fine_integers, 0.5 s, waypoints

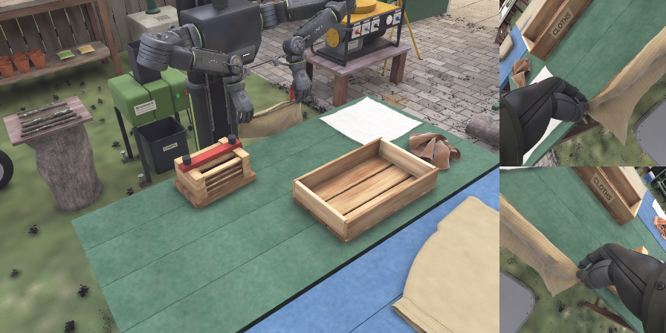R 336 -121 97, -29 -1 -96, 96 2 -29, 0, tips 16 44 100, 20 54 107, 3 42 103, -10 41 102, -23 43 92. L 353 124 98, -29 4 -96, -95 14 29, 0, tips 17 -46 100, 18 -54 106, 4 -37 100, -10 -41 102, -24 -43 92. Base. Camera 1427 -841 858, -66 44 -60, 59 80 -6
33645,-12119,9698,-20484,-20831,3121,0,1640,4403,10023,1965,5399,10668,336,4195,10323,-1044,4113,10243,-2345,4270,9212,35271,12369,9750,19089,-22217,-3314,0,1746,-4569,9957,1812,-5414,10638,435,-3695,10043,-1043,-4098,10246,-2358,-4273,9152,0,0,0

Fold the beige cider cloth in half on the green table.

36638,-12156,8234,-20495,-20677,3131,0,2223,8005,6491,1508,1685,8611,430,3095,9674,-1045,4108,10244,-2324,4330,9209,38346,12368,8195,19157,-22089,-3424,0,2236,-7948,6513,1609,-1816,8660,417,-3221,9648,-1043,-4093,10247,-2351,-4270,9153,4,0,0
